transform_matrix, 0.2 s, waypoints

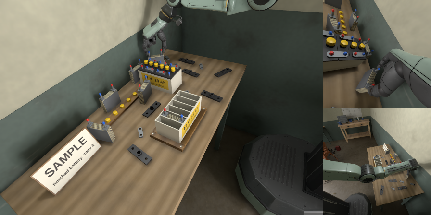R 859 92 100, 8 -10 -99, 76 65 0, 46, tips 20 12 149, 20 98 150, 8 54 76, -14 51 67. Base. Camera 341 803 539, 42 -58 -70, -85 -51 -9
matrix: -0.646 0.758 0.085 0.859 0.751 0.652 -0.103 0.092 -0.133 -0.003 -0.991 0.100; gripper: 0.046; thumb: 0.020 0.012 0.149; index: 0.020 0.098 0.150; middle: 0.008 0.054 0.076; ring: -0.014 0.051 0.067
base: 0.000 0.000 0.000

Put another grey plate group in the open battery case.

matrix: -0.645 0.758 0.092 0.859 0.751 0.652 -0.103 0.092 -0.138 0.002 -0.990 0.117; gripper: 0.030; thumb: 0.021 0.036 0.146; index: 0.022 0.074 0.147; middle: 0.008 0.053 0.076; ring: -0.014 0.051 0.068
